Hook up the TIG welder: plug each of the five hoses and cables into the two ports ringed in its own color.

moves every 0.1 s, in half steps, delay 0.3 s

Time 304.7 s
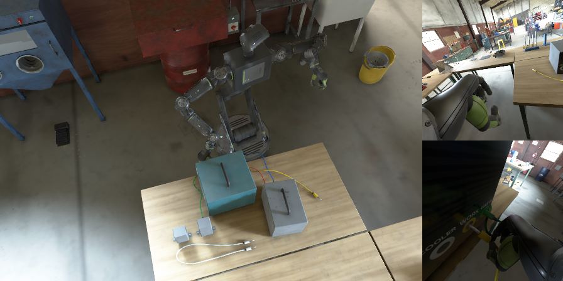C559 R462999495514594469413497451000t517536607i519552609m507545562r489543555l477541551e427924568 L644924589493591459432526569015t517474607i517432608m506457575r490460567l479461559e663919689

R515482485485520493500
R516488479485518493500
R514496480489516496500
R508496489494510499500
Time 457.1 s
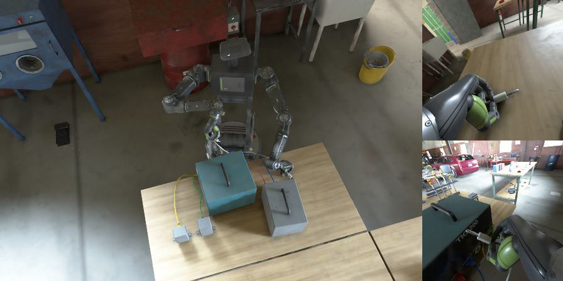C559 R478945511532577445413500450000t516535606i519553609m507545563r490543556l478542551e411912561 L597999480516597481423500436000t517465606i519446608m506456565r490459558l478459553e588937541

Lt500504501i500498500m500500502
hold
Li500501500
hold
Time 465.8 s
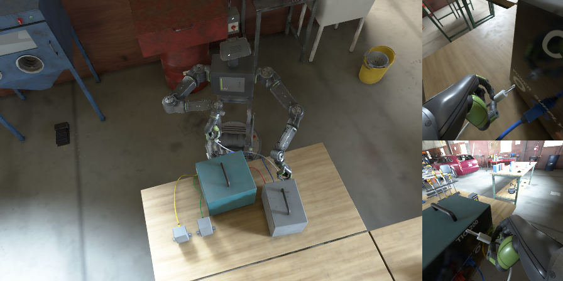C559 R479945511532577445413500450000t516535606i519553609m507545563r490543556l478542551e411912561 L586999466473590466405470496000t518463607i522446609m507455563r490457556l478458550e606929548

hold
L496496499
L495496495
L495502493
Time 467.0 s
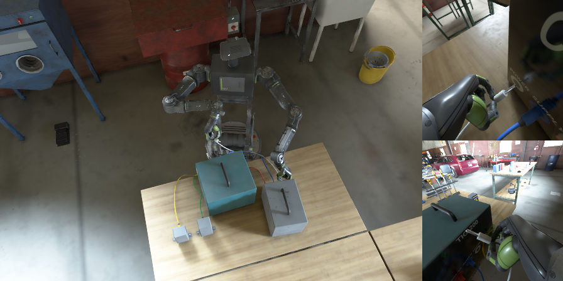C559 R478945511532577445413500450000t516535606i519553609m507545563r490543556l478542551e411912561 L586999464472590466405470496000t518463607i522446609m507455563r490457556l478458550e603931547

L498494498
hold
hold
L500496502
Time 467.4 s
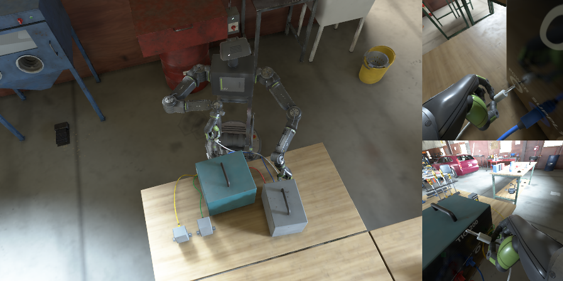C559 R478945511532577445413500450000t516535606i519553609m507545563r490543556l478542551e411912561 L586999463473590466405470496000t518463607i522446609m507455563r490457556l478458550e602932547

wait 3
L495492513e506490501
L493486525
L496488522
hold
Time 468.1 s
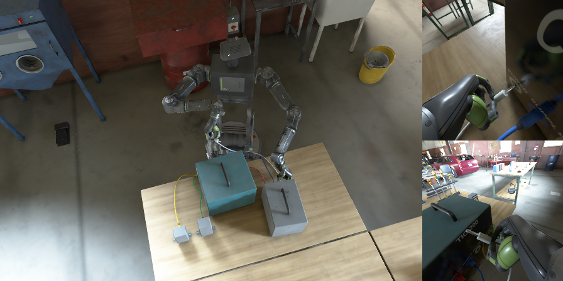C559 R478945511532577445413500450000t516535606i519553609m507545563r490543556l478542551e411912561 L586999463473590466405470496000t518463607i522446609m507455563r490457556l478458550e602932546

hold
hold
hold
hold
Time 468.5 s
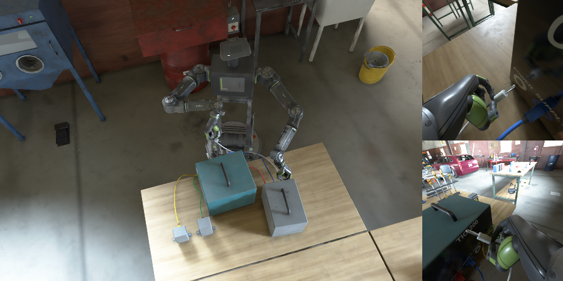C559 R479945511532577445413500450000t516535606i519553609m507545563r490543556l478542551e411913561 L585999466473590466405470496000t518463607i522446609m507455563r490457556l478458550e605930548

hold
L501492496
L502488488
hold
L498494498
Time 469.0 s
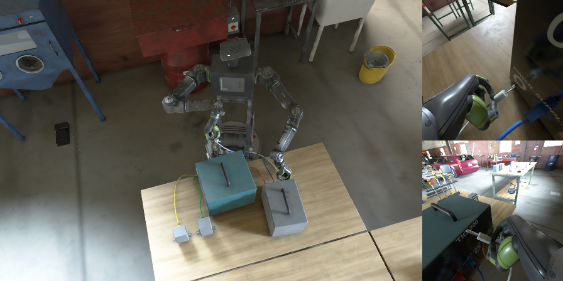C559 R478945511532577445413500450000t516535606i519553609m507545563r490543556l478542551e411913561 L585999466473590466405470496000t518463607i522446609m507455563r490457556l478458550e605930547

hold
hold
hold
L495502503502492500500
L493506503506484499500
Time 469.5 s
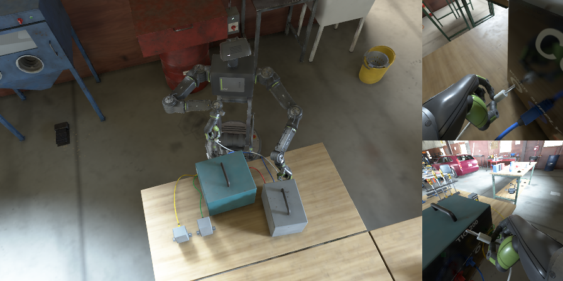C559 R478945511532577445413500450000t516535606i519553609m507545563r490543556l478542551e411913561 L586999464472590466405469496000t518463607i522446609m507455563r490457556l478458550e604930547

L494504501
hold
hold
hold
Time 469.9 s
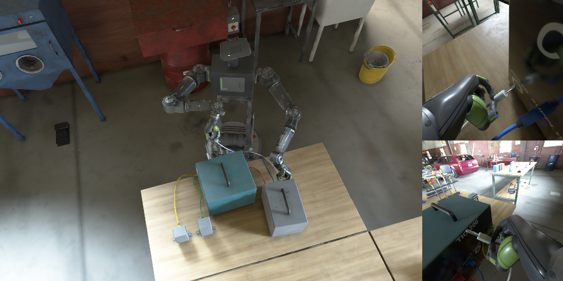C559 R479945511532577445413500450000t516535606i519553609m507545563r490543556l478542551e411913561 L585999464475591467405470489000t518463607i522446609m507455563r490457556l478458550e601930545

hold
hold
hold
hold
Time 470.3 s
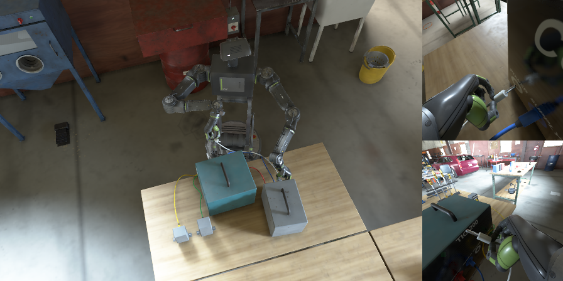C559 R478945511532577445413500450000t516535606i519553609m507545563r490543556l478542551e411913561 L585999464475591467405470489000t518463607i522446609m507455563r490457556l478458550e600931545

L499502504
L501506504
L502506502
L502504502
L499502504
hold
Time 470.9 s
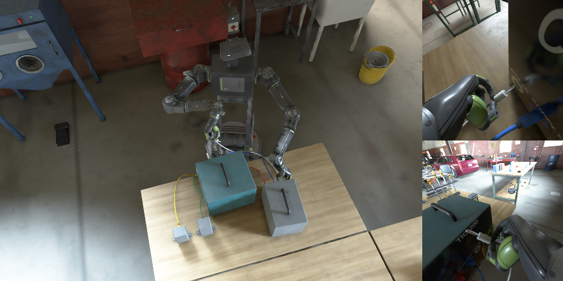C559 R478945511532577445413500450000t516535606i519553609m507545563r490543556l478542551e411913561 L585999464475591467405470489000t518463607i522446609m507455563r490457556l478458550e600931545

hold
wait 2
L500496500
L501496496
L501496496
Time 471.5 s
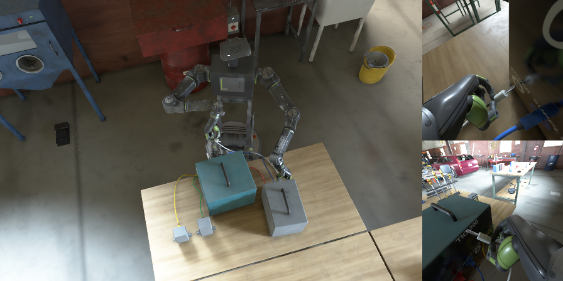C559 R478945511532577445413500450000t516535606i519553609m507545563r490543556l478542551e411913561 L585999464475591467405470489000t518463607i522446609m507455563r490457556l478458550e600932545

L500496498
L500494498
L498494498
L498494498
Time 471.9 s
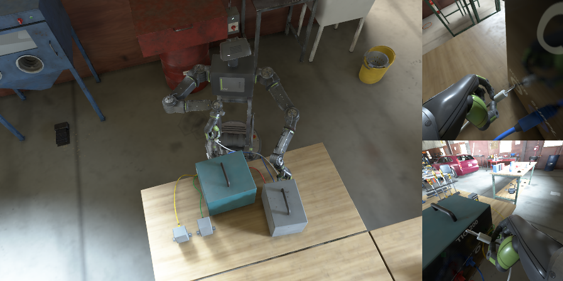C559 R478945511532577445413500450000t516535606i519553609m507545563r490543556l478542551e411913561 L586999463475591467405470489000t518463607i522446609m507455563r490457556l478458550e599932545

hold
L500496502
hold
hold
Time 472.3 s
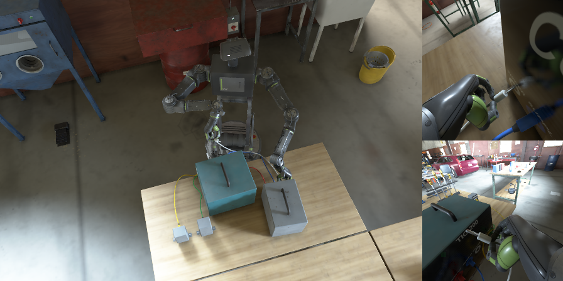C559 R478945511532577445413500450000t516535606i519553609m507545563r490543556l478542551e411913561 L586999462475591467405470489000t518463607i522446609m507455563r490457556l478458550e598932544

hold
hold
L502496502
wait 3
L500490502498500500500
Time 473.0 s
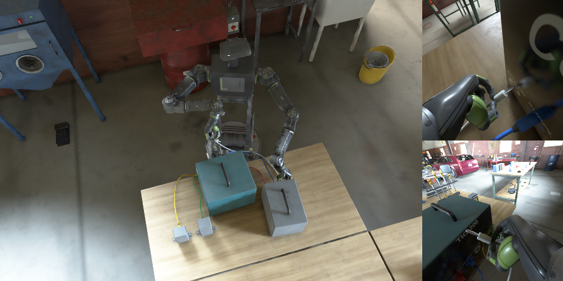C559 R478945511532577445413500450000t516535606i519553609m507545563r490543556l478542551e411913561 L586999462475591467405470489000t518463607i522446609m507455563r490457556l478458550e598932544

L499482504496500499500
L497476504494500499500t501489494
L498476502492500501500t502487492i500512492
Lt503485491i500514490
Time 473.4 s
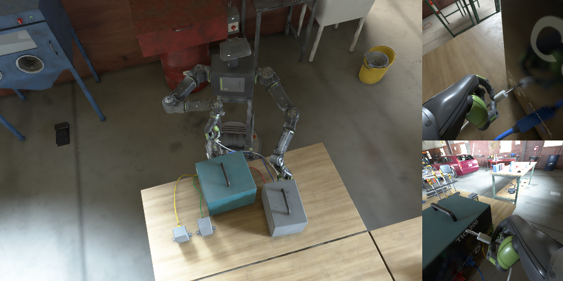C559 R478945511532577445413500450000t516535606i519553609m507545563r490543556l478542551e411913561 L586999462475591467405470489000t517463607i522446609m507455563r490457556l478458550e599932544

L498490498498500500500t504484490i502516489
Lt504482489i504517488
Lt504480487i504519486
R500498502 Lt505480487
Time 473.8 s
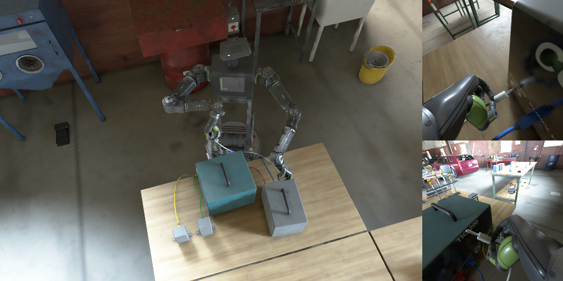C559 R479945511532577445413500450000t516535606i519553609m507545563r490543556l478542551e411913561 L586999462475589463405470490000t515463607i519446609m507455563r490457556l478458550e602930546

hold
hold
L500488498498498500500
L501482496
L503478494496498499500
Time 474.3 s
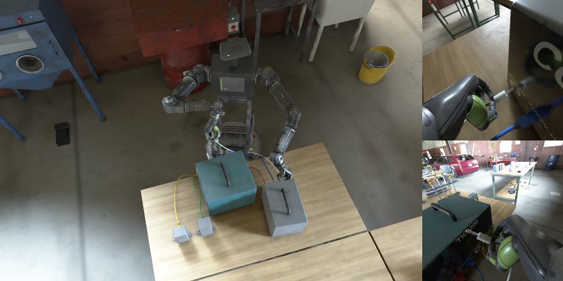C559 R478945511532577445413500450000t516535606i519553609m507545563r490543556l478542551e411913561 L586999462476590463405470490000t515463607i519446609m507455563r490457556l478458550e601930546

L501478492494496501500
L501478492492494501500
L499482492490494498500
L499486494488492498500
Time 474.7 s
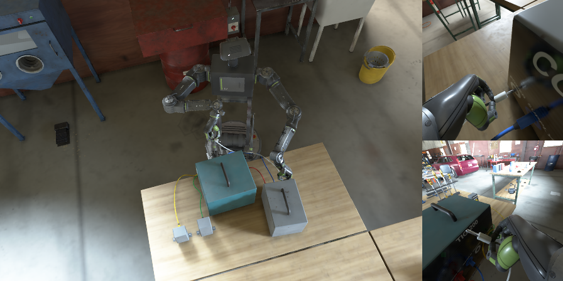C559 R478945511532577445413500450000t516535606i519553609m507545563r490543556l478542551e411913561 L587998462477589461405470489000t515463607i519445609m507455563r490457556l478458550e602929546

L499490494488492500500
L500492490488492500500
L500494490490492498500e489496494
L499492494
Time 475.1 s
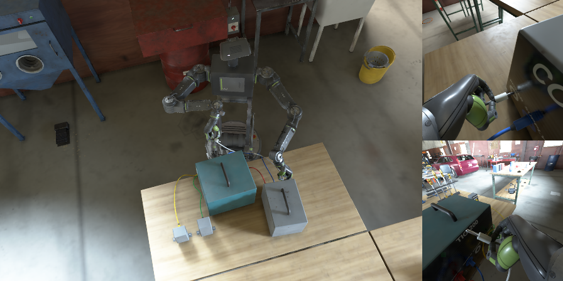C559 R478945511532577445413500450000t516535606i519553609m507545563r490543556l478542551e411913561 L587996461479587455406470486000t515463607i519445610m507455563r490457556l478458550e603929546

hold
hold
hold
hold
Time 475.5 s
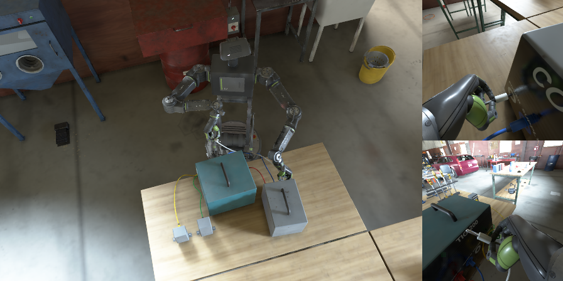C559 R478945511532577445413500450000t516535606i519553609m507545563r490543556l478542551e411913561 L587995460482585450406470483000t515463607i519445610m507455563r490457556l478458550e602928546

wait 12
L500494500
L500494502
hold
L500494500
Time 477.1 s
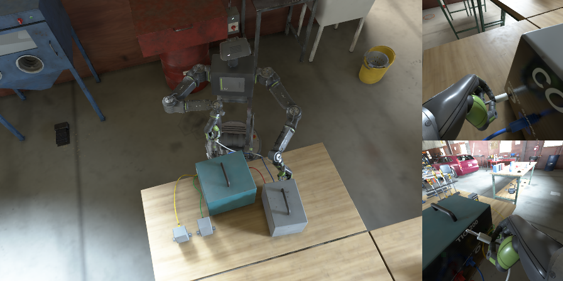C559 R478945511532577445413500450000t516535606i519553609m507545563r490543556l478542551e411913561 L587995460482585450406470483000t515463607i519445610m507455563r490457556l478458550e602928546

L499492496
L500492490
L499492484
L500490480
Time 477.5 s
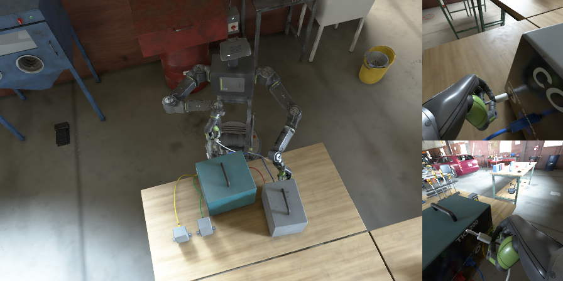C559 R478945511532577445413500450000t516535606i519553609m507545563r490543556l478542551e411913561 L587996460482585450406470483000t515463607i519445610m507455563r490457556l478458550e602928546

L500490476
L501490474
L502492478
L501490484
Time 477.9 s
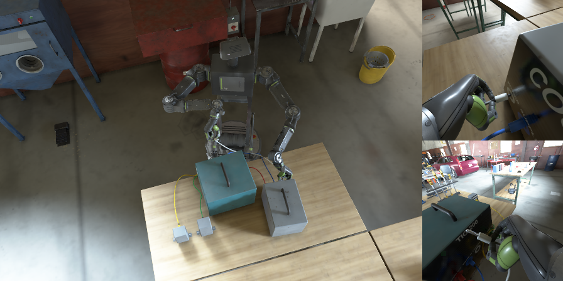C559 R478945512532577444413500450000t516535606i519553609m507545563r490543556l478542551e411913561 L587995458482585450406470483000t515463607i518445610m507455563r490457556l478458550e600929545

L499490482
L498490479
L500490480
L501490482
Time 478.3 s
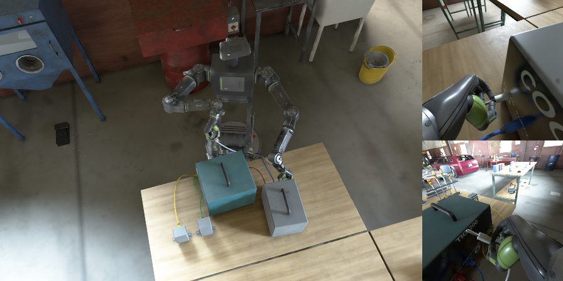C559 R478945512532577444413500450000t516535606i519553609m507545563r490543556l478542551e411913561 L587995457482585451406471483000t515463607i518445610m507455563r490457556l478458550e598929544

hold
hold
hold
L502492490
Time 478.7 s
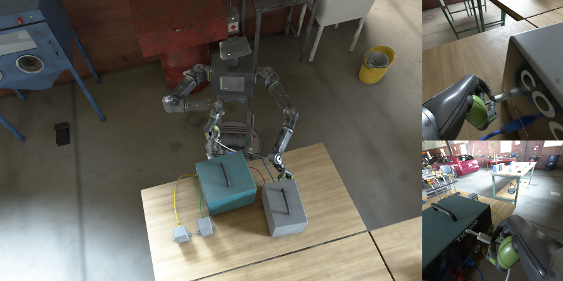C559 R478945512532577444413500450000t516535606i519553609m507545563r490543556l478542551e411913561 L587995457483585451406471483000t515463607i518445610m507455563r490457556l478458550e598930544

L504494501
L503494507
L502494511
L501494508
L501494506
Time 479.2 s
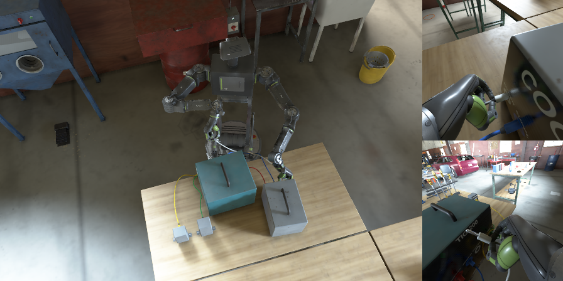C559 R478945511532577445413500450000t516535606i519553609m507545563r490543556l478542551e411913561 L587995457482585450406470483000t515463607i518445610m507455563r490457556l478458550e599929544

hold
hold
hold
hold
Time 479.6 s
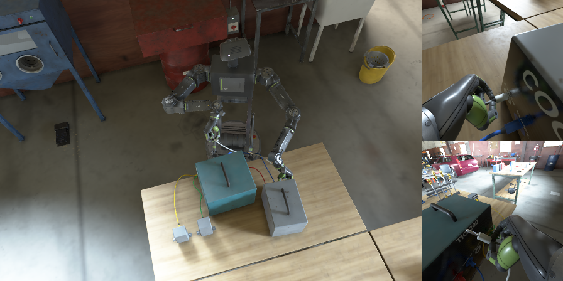C559 R478945511532577445413500450000t516535606i519553609m507545563r490543556l478542551e411913561 L587995457482585450406470484000t516463607i519445610m507455563r490457556l478458550e601929545

Lt504487492i503512490m500501503r500501502l500501501
Lt502499498i500498496m500502507r500501504l501502505
Lt501510499i499488498m500501507r500502508l501502508
L501496504t500512500i498486499r500501505l501502506
Lt500511501m500500502l500501504
